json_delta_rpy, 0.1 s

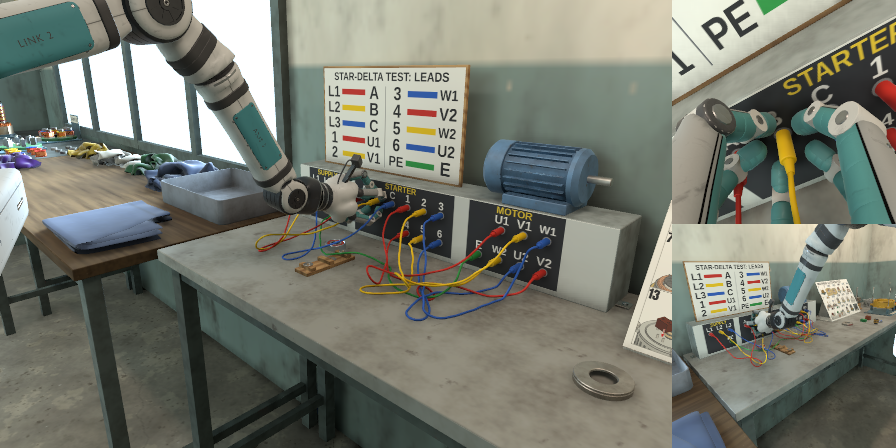R 831 299 103, 93 28 -24, -19 -20 -96, 34, tips 0 -24 145, 23 -8 146, 17 19 146, -16 19 146, -20 -9 145. Camera 290 -668 403, 40 86 -31, 91 -42 -1

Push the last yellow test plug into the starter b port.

{"arm": {"position": {"x": -13.8, "y": -4.8, "z": 4.9}, "grip": 0.31, "thumb": {"thumb_x": 0.0, "thumb_y": -2.1, "thumb_z": 0.6}, "middle": {"middle_x": -0.1, "middle_y": 2.2, "middle_z": 0.3}, "little": {"little_x": -2.7, "little_y": 0.1, "little_z": 0.9}}}
